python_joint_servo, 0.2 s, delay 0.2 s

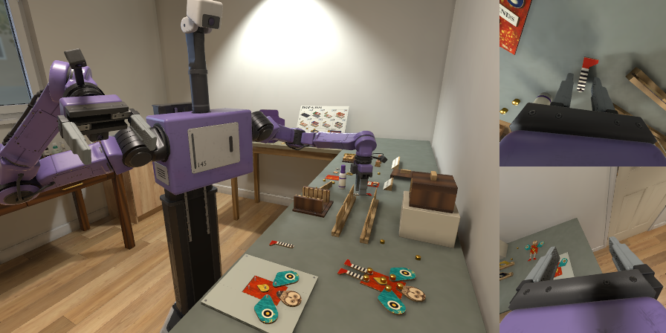R joints 142 106 83 136 61 89 -1, 430 -371 383, 87 11 -48, 13 -99 -1, 94. L joints 145 113 38 103 33 116 6, 366 559 22, 0 0 -100, 73 -69 0, 35. Torso joints 690. Base. Camera 897 -481 472, -74 60 -29, 64 77 -4
right.servo_j([2.487, 1.857, 1.452, 2.366, 1.059, 1.553, -0.013])
right.gripper.move(0.094)
left.servo_j([2.528, 1.978, 0.666, 1.795, 0.574, 2.029, 0.100])
left.gripper.move(0.035)
torso.move(0.690)
base.move(0.000, 0.000, 0.000)

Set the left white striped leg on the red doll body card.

right.servo_j([2.487, 1.856, 1.452, 2.366, 1.058, 1.553, -0.012])
left.servo_j([2.539, 1.988, 0.637, 1.787, 0.575, 1.998, 0.113])
